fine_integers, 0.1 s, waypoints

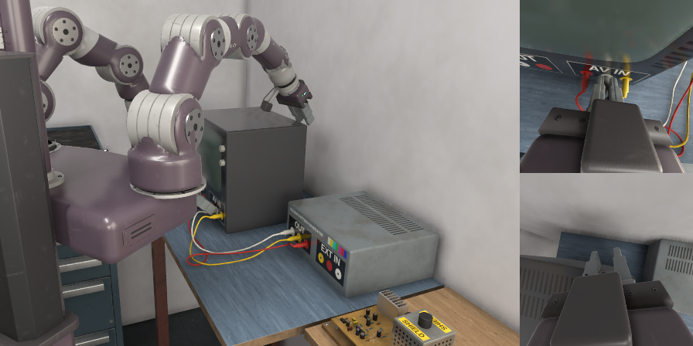R 714 -167 306, 59 -18 -78, -29 -96 0, 27. L 485 19 58, 58 -44 -68, -60 -80 1, 11. Base. Camera -514 -676 585, 83 44 -33, 48 -88 3
71399,-16741,30641,28456,-4287,9920,2691,48457,1935,5768,25337,-8324,10978,1090,0,0,0

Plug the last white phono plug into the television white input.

71417,-16727,30611,28449,-4282,9915,2691,48511,1962,5777,25182,-8345,11046,2690,4,-9,0
